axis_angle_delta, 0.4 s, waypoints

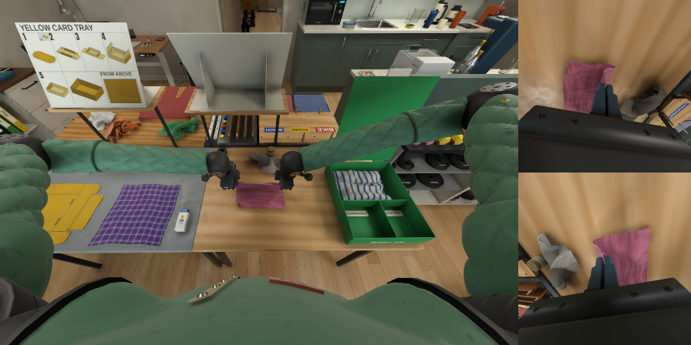R 585 -103 102, 25 6 -97, -97 1 -25, 3. L 586 111 102, 25 -18 -95, 97 0 25, 2. Base. Head 0 52. Camera 139 1 762, 61 0 -79, 0 -100 0

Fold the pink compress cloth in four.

right position: -3.1 -0.3 -2.0; rotation: -0.05 -1.00 0.00 7.9; gripper: 0.6
left position: -3.1 -0.1 -1.9; rotation: -0.01 -1.00 0.01 7.7; gripper: 0.4
base: 0.0 0.0 0.0
head: -0.1 -0.1
